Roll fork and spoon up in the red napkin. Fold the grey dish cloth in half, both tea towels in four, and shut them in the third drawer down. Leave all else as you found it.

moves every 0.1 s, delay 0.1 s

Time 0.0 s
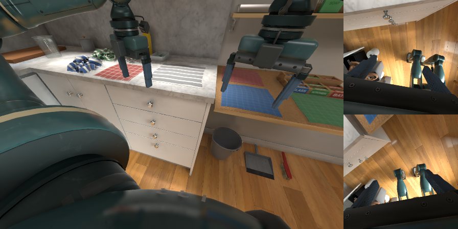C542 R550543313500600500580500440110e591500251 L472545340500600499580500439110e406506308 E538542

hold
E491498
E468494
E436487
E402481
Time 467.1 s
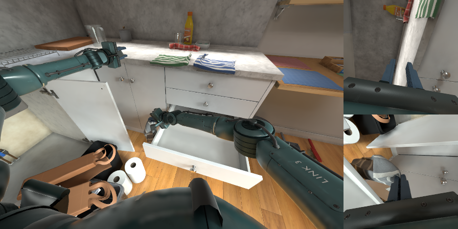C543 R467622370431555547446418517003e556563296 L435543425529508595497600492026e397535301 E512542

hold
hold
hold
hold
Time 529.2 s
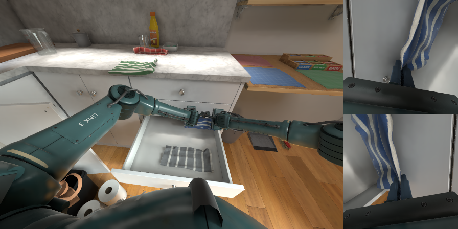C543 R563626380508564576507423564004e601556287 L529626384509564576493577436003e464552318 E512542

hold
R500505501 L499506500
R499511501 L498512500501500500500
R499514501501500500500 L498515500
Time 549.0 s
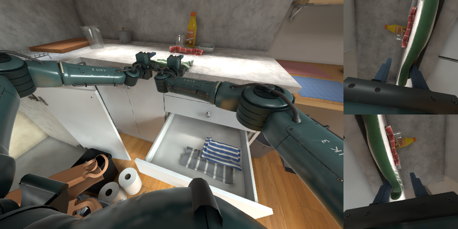C543 R511548398533497594499400497044e551540299 L478548410533498594501600502044e408527308 E512542

R503500505499500500500 L503500506499500500500
R502500506 L502499506
R502500506499500501500 L502500505499500500500
R502501505 L502500505
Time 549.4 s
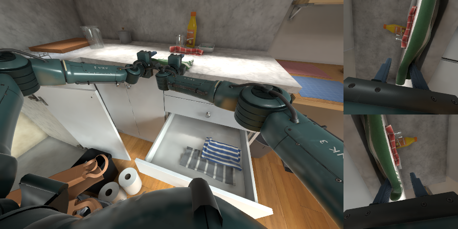C543 R512548401533498594499400498044e550540299 L479548412533499594500600501044e410527309 E512542

R502501504499500500500 L502500504
hold
hold
hold
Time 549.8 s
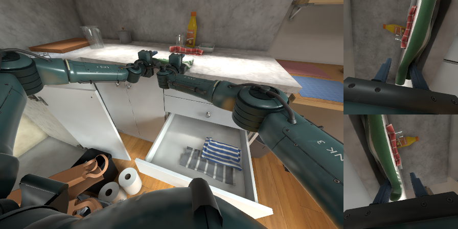C543 R512548403533499594500400499044e549540299 L480548414533500594501600500044e411527310 E512542

L499500500
hold
L498500500
hold
hold
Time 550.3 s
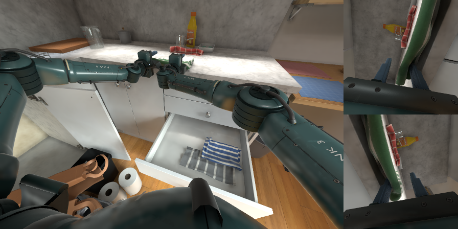C543 R512548402533499594500400499044e549540299 L480548414533500594501600500044e411527310 E512542

hold
hold
R500500500500500500494 L501500500499500501494
L501501501
R500501501499500500494 L501501501499500500494
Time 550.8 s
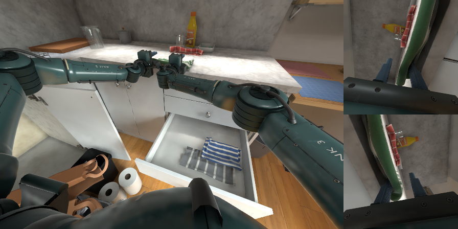C543 R512548402533499594500400499039e549540299 L480548414533501594500600499038e411527310 E512542

R500502502499500501494 L500502502499500500494
R500502502498500501494 L501502502499500501494
R501502501498500501494 L501502502499500501494
R501502501499500501494 L502501501499500501494
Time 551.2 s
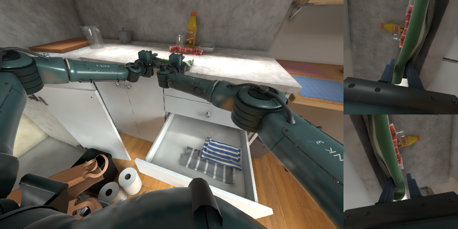C543 R513549403533502594500400502027e548541299 L480549415533502594499600498026e412527310 E512542

R501502502499500500494 L501501501499500501494
R500501501499500500494 L501501501499500500494
R500501501499500500494 L501502501499500500494
R501500501500500500494 L501501501500500500494
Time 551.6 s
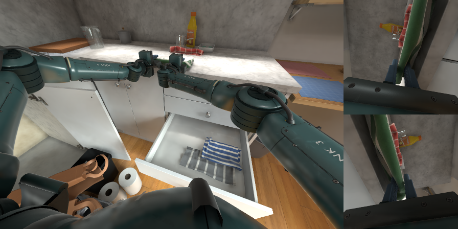C543 R513549404533503594501400503015e548541299 L480549415533504594499600497014e412526310 E512542

R501500500500500500495 L500500500500500500495
R500500500500500500497 L499500500500500500496
R500500500500500500497
L500500500500500500497
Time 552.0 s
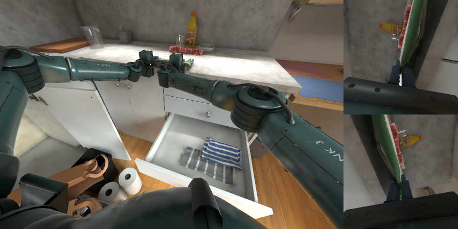C543 R513549404533503594501400503004e548541299 L480549415533504594498600496006e413526311 E512542

R500500500500500500497
L500500500
hold
R500500500500500500504
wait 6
L501500500
hold
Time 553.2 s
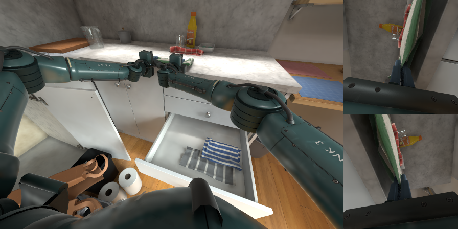C543 R513549404533503594501400503003e548541299 L480550415533504594498600496004e413526310 E512542

hold
hold
hold
R500495499498500501500 L499495499498500501500
R500490498495500502500 L499490498495500501500
